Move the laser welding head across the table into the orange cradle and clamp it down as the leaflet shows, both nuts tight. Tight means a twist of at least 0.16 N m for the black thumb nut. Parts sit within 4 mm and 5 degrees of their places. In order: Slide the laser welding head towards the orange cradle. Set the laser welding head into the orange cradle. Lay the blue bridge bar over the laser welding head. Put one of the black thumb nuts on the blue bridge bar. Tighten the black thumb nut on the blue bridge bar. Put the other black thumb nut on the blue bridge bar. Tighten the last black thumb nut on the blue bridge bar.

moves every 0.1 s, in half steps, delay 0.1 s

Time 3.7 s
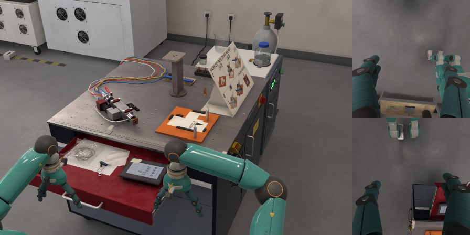C532 R498744487501600500405501533126t500425646i512574647m488574647e565707463 L395751507500600501594500467126t500575645i512426647m488426647e357728452

hold
R500496500 L500496500
R500488500e497508512 L500488500e500492502
R500474498e494506519 L500476498e498480500
R500464498e494492515 L500466498502500500500e498468496
R500454498502500500500e491482509 L500454498e498462496
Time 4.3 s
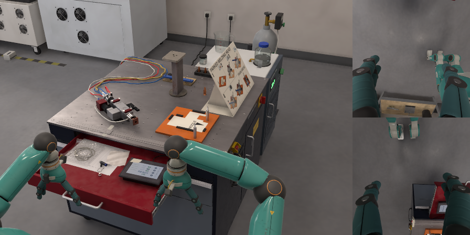C532 R498740487501600501405500533126t500425646i512574647m488574647e565708465 L395747507500600501594500467126t500575645i512426647m488426647e357726452

R500446500e487476506 L497440494504500498500e499456492
R500448500e488472503 L497438490506500497500e496456486
R500454498e492468501 L497442490508500497500e494458485
R500454498e492464499 L497440488508500497500e494458485
R500454500e494464497 L497438488508500497500e494456483
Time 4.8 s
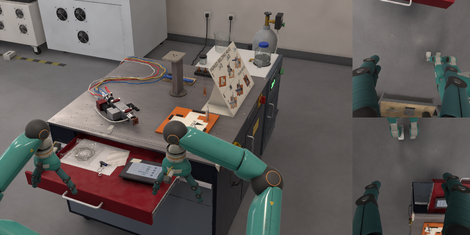C532 R498726486501600501405500533126t500425646i512574647m488574647e562701466 L394731505502600507594500467126t500575645i512426647m488426647e356714449

R498456500502500500500e493464495 L494438487508500497500e494456483
R498456498e493462495 L494438485508500497500e494456481
R500456498e493460493 L494436483510500497500e494456479
R500456498e495462491 L494434481510500497500e493458477
R500460500e495462491 L494432479510500497500e491458477
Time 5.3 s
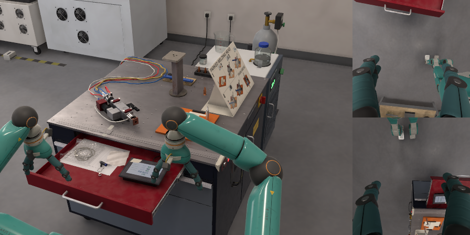C532 R498714486501600502405500533126t500425646i512574647m488574647e560690465 L393713501505599515594500467126t500575645i512426647m488426647e354702444

R500456500e492458487 L491424475514500496500e491454471
R500458500e494458485 L489424471514500496500e488456467
R500458500e492458481 L488420463515500494500e488456461
R500462502e492458479 L488420461515500494500e485460459
R500474502e493464477 L488436465513500494500e484466464
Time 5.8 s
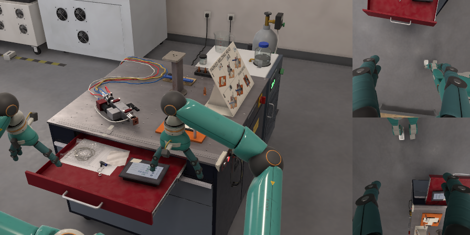C532 R498702486501600502405500533126t500425646i512574647m488574647e559679461 L390692493510596528594500467126t500575645i512426647m488426647e351690436

R500488504498500500500e496478480 L491460477510500497500e487476471
R503502508496500500500 L497482490
hold
hold
R498492498
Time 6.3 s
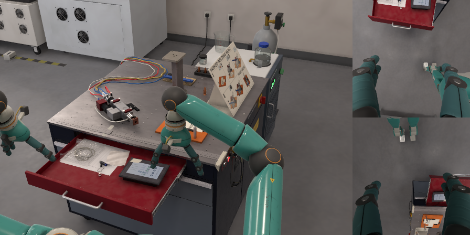C532 R498701487501600499405501533126t500425646i512574647m488574647e558675458 L389685489511594533594500467126t500575645i512426647m488426647e349685430

hold
hold
hold
hold
hold
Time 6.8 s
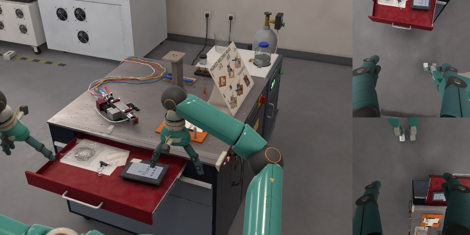C532 R498700487501600500405501533126t500425646i512574647m488574647e558675458 L388685489511594533595500467126t500575645i512426647m488426647e349685430

hold
hold
hold
B502499500
B506496501
B511493502
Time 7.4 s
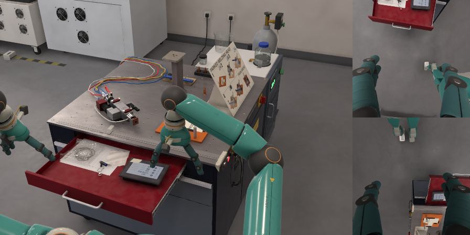C532 R498700487501600500405501533126t500425646i512574647m488574647e558675458 L388685489511594533595500467126t500575645i512426647m488426647e349685430

B516490502
B521488502
B525485503
B529482504
B534480504
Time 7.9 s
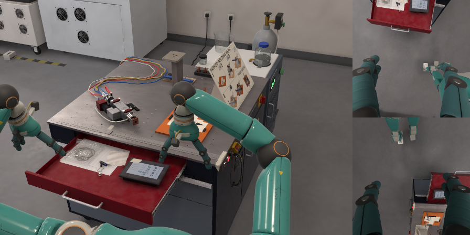C532 R506700494501600500405501532126t500425646i512574647m488574647e566675466 L396685495511594533595500468126t500575645i512426647m488426647e357685436

B538478505
B541476505
B545473506
B548471506
B551470507
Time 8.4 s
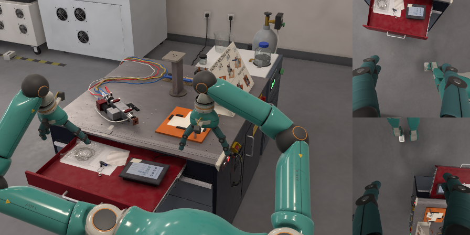C532 R522700511501600500405501530126t500425646i512574647m488574647e583675483 L413685509510594533595500470126t500575645i512426647m488426647e375685450

B554468507
B556466507
B558465507
B560465508
L500500500 B562464508
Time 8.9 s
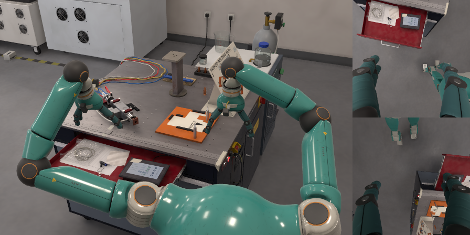C532 R546700534501600500404501528126t500425646i512574647m488574647e607675508 L436685530510594534596500472126t500575645i512426647m488426647e400685470

B563463508
B563462508
B563462508
B564462508
B563463508
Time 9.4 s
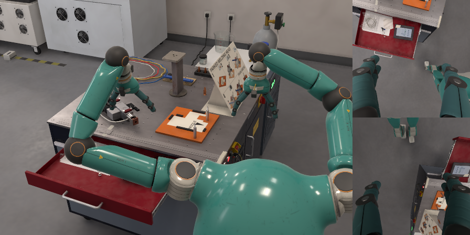C532 R572700563501600500403501525126t500425646i512574647m488574647e634675538 L462685555508594534597500475126t500575645i512426647m488426647e428685493

B562463508
B562464508
B560465508
B558465508
B556466507
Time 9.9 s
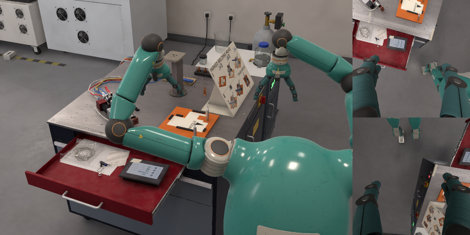C532 R596700591501600500402501522126t500425646i512574647m488574647e659675569 L487684580507594534598500478126t500575645i512426647m488426647e455685518

B553468507
B550470506
B547472506
B544474506
B541476505
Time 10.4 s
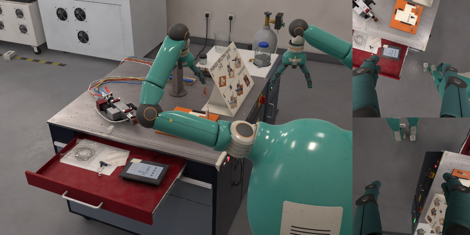C532 R617700616501600500402501519126t500425646i512574647m488574647e680675595 L508685602506594534598500481126t500575645i512426647m488426647e477685539

B537478504
B533480504
B528483504
B524486503
B519489503
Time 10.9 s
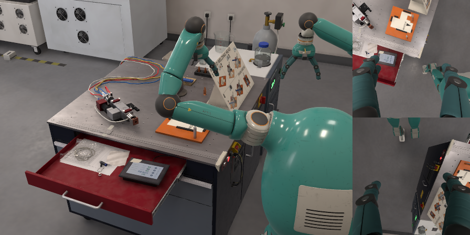C532 R630700633501600500402501517126t500425646i512574647m488574647e693675613 L522685617506594534598500483126t500575645i512426647m488426647e491685553

B515491502
B510494501
B505497501
B502498502
B502497506
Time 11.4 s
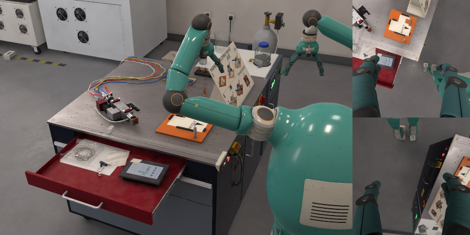C532 R635700640501600500401501517126t500425646i512574647m488574647e698675620 L527685623506594534599500483126t500575645i512426647m488426647e497685559

B505495513
B508492521
B511489528
B514486535
B516483541
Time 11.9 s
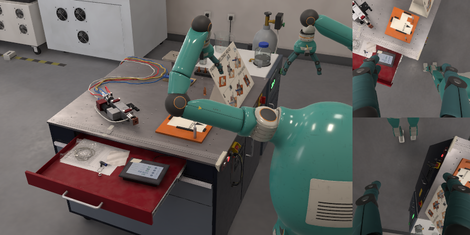C532 R633700642501600501401501511126t500425646i512574647m488574647e697675626 L525685619504594535599500489126t500575645i512426647m488426647e500685553

B518481547
B521479553
B523477558
B525476563
B527474568
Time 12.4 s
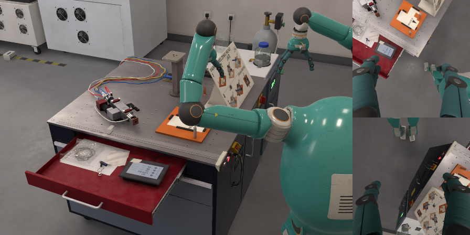C532 R627700649501600501400501492126t500425646i512574647m488574647e693675646 L526685607497594535600500508126t500575645i512426647m488426647e513685537

B529473572
B530471575
B531470578
B532470580
B533469583
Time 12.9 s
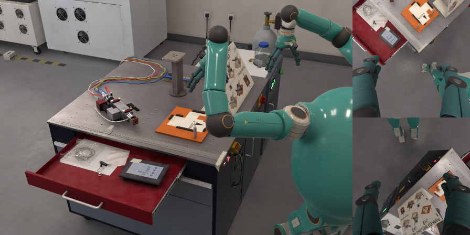C532 R615700658501600501406501465126t500425646i512574647m488574647e680675673 L529685589488594533594500535126t500575645i512426647m488426647e536685519

B534468584
B534468584
B534469584
B533469583
B532469581
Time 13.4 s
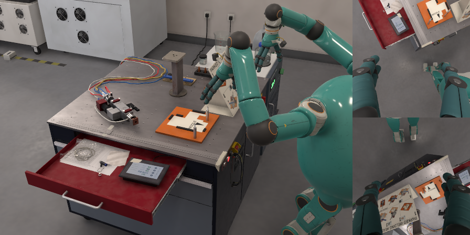C532 R600700664500600501422501438126t500425646i512574647m488574647e656675698 L540684572478594527578500562126t500575645i512426647m488426647e568685507

B532470579
B531471578
B530472574
B528473570
B526475566
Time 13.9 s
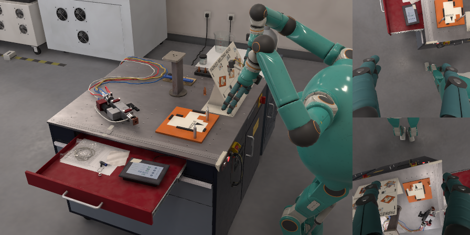C532 R584700664500600501444501417126t500425646i512574647m488574647e627675714 L553684559471594520556500583126t500575645i512426647m488426647e599685505

B524476561
B521478556
B519480551
B517483544
B515485538
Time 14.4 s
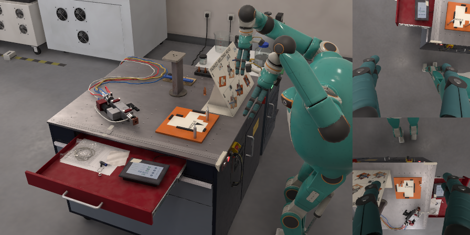C532 R572700661500600501464501407126t500425646i512574647m488574647e603675719 L566684552467594512536500593126t500575645i512426647m488426647e623685510

B513487532
B510490525
B506493518
B504496511
hold
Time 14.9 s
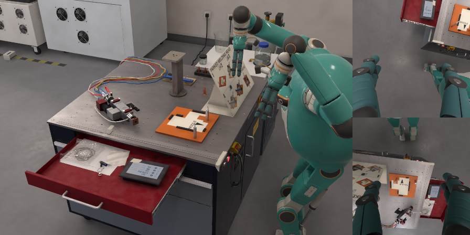C532 R566700659500600501475501403126t500425646i512574647m488574647e591675720 L573684550466594509525500597126t500575645i512426647m488426647e634685514

hold
hold
hold
hold
hold
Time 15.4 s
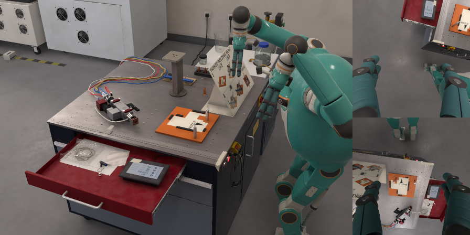C532 R566700658500600501475501403126t500425646i512574647m488574647e590675720 L574685549466594509525500597126t500575645i512426647m488426647e635685514

hold
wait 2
L498500500502502502500
L494502501504504502500
L494502499506504501500
L492502499506504501500e496508498
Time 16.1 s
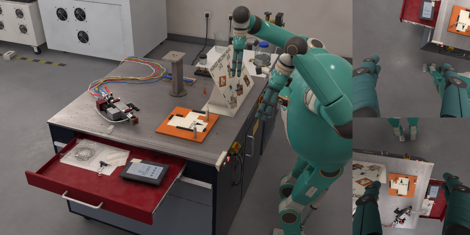C532 R566700659500600501475501403126t500425646i512574647m488574647e590675720 L573685549466593511527498596126t500575645i512426647m488426647e635685514

L490502499506506503500e492514497
L486502500508508503500e494514497
L484502500511508505500e496514496
L484504500513508505500e496516496
L480502500513510507500e496518496
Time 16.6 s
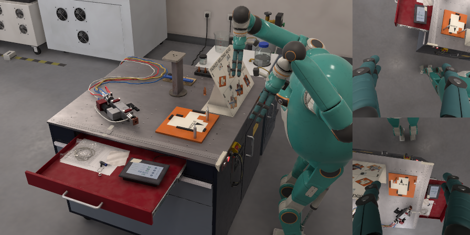C532 R566700659500600501475501403126t500425646i512574647m488574647e590675720 L569685549464591521533491594126t500575645i512426647m488426647e634688514

L478502500513512509500e494518497
L476502501515512508500e493522495
L474502499517512508500e491524495
L470502499517512510500e490520497
L466504500517512512500e488524497
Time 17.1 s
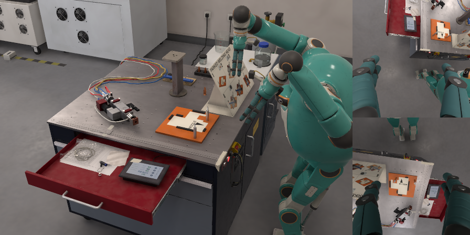C532 R566700659499600501475501403126t500425646i512574647m488574647e591674720 L563686550461584538544481588126t500575645i512426647m488426647e632693513

L464502500518514514500e484526498
L462500502518514514500e482528498
L458502503520512514500e480524500
L456498503520512516500e480524500
L452500503518512518500e474528501
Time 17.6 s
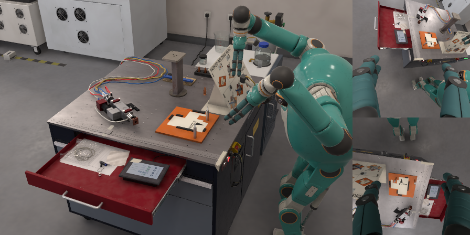C532 R566700659500600501475501403126t500425646i512574647m488574647e590674720 L552686550457571556557473578126t500575645i512426647m488426647e628700512

L450494504518512520500e474528503
L448502504518510518500e470522503
L446506504518508514500e468526506
L450506504517504510500e470524505
L450526504514498498500e465530508
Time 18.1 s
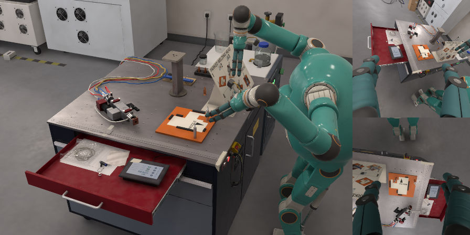C532 R566700658499600501475501403126t500425646i512574647m488574647e591674720 L538685552453553571568471567126t500575645i512426647m488426647e620706513

Re498502498 L453530507511494493500e461528510
L453538511509494487500e459526513
Re506492499 L454534519508496485500e457520515
L452544523506494481500e452524519
L453532531504496483500e454516521
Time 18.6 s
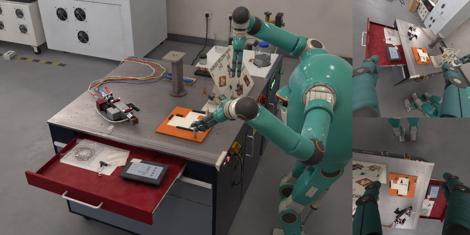C532 R566700659500600501475501403126t500425646i512574647m488574647e590676720 L525694555456550574562457566126t500575645i512426647m488426647e609713516

L452540538502498484500e454512521
L453532544502498484500e452508523
L457526547500496482500e451506528
L459528551496496480500e451500530
L464530556494498481500e455494529
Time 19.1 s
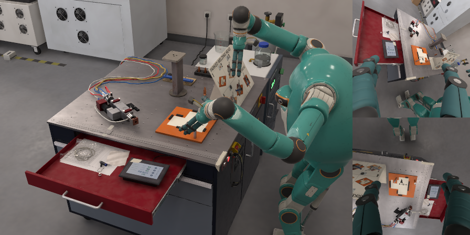C532 R566700659499600501475501403126t500425646i512574647m488574647e590675720 L513703566463556574552447567126t500575645i512426647m488426647e595716523

L466532558490496479500e451494534
L470526558488494479500
L474524559486494479500
L478518557484494482500
L480510555482494484500e460474537
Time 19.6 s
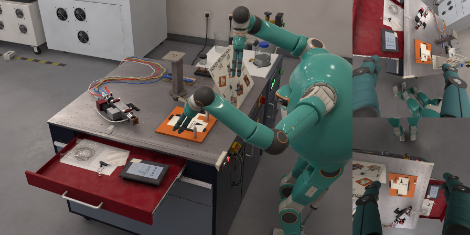C532 R566700659500600501475501403126t500425646i512574647m488574647e590675720 L505711582472570566538445574126t500575645i512426647m488426647e582713533

L482506552480492486500e464470536
L485502548479492488500e468470536
L487498544479492492500e472468535
L487494542481490494500e474468535
L490488535481490496500e477466533
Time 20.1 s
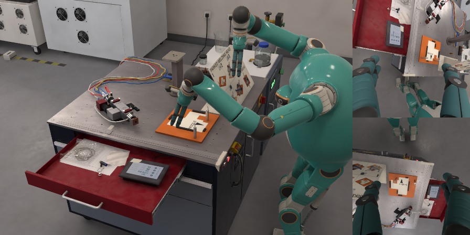C532 R566700659500600501475501403126t500425646i512574647m488574647e590675720 L500713595477584550527456586126t500575645i512426647m488426647e572706543

L491492531479490496500e479468532
L491486527482488500500e485466528
L492482523482488500500e487466528
L494482519482490502500e489468527
L494484517484490502500e492470523
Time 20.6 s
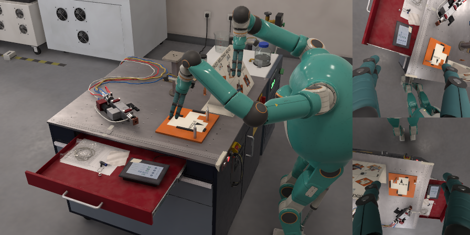C532 R566700659500600501475501403126t500425646i512574647m488574647e590675720 L498710602475591532517472594126t500575645i512426647m488426647e567696551

L496480515486490504500e494470521
L495486513488490503500e494478519
L497480508490492503500e498476516
L499484506490492503500e498480514
L499488506492494503500e499484510
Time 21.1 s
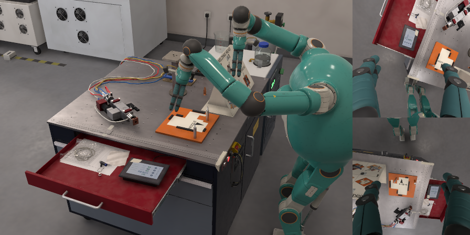C532 R566700659500600501475501403126t500425646i512574647m488574647e590675720 L497705605471594519509483598126t500575645i512426647m488426647e566689557

L498492504494496503500
L498490502494496503500
hold
L500498500
hold
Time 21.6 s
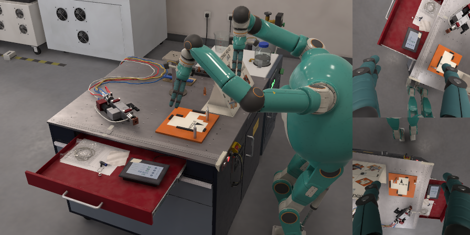C532 R566700659500600501475501403126t500425646i512574647m488574647e590675720 L496703606468594513505488599126t500575645i512426647m488426647e565686559

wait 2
B508500500
B523500500
B538499501
B546499501
L489506505 B544499501
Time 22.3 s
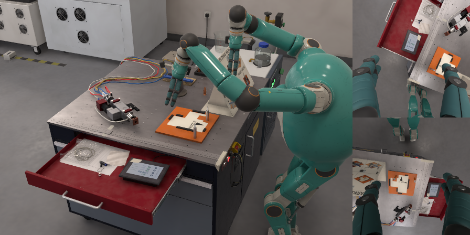C532 R559700660499600501475501403126t500425646i512574647m488574647e582675722 L489702607467594513505488599126t500575645i512426647m488426647e557686561

B534499501
B516499501
hold
B498500500
B500500500
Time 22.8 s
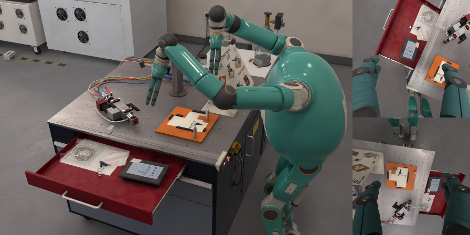C532 R543700665500600501476501403126t500425646i512574647m488574647e567675726 L473703612468594513505488599126t500575645i512426647m488426647e543686566

B503500500
B505500500
B506500500
B506500500
B507500500
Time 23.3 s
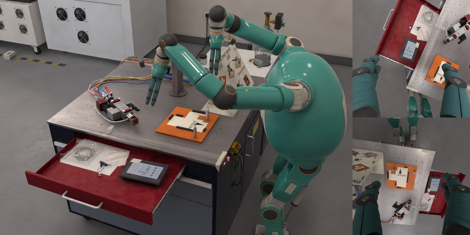C532 R542700665500600501476501403126t500425646i512574647m488574647e566675727 L472703612468594513505488599126t500575645i512426647m488426647e542686566

B507500500
B508500500
B509500500
B509500500
B509499500
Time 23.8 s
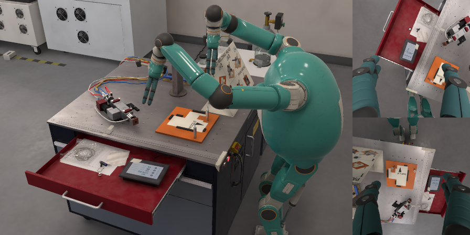C532 R538700666500600501476501403126t500425646i512574647m488574647e562675727 L469703613468594513505488599126t500575645i512426647m488426647e538686567

B510499500
B510500501
B510500501
B511500500
B511500500
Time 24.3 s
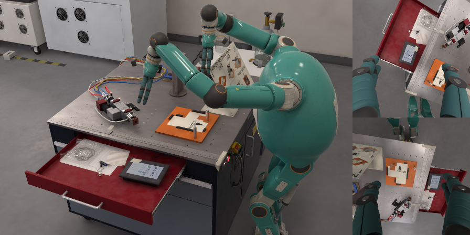C532 R533700667500600501476501403126t500425646i512574647m488574647e557675729 L463703614468594513505488599126t500575645i512426647m488426647e533686568

B511500500
B510499500
B510499500
B510500500
B510500500
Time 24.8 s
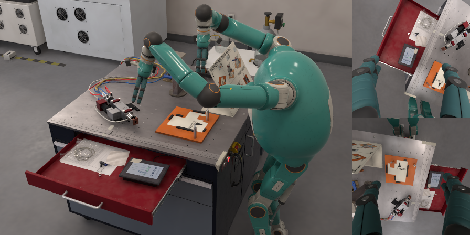C532 R528700669500600501476501403126t500425646i512574647m488574647e551675731 L458703616468594513505488599126t500575645i512426647m488426647e527686570

B510500501
B509500501
B509500500
B508500500
B507500500
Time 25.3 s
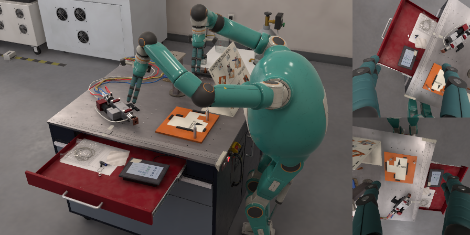C532 R522700670500600501476501403126t500425646i512574647m488574647e546675732 L453703617468594513505488599126t500575645i512426647m488426647e522686571

B506499500
B506499500
B505500500
B504500500
B503500500
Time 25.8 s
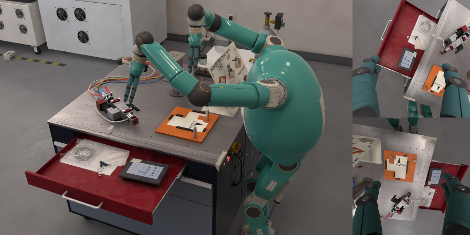C532 R519700671500600501476501403126t500425646i512574647m488574647e543675733 L450703618468594513505488599126t500575645i512426647m488426647e519686572

B503500500
hold
hold
hold
hold
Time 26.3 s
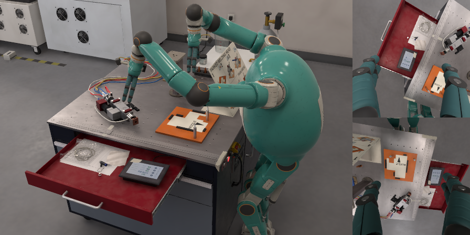C532 R518700671500600501476501403126t500425646i512574647m488574647e542675733 L448703618468594513505488599126t500575645i512426647m488426647e518686572

hold
hold
hold
hold
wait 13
R495504511500514500500t500505500i500495500m500495500e506492513 L498512514500504502500t500494500i500506500m500506500
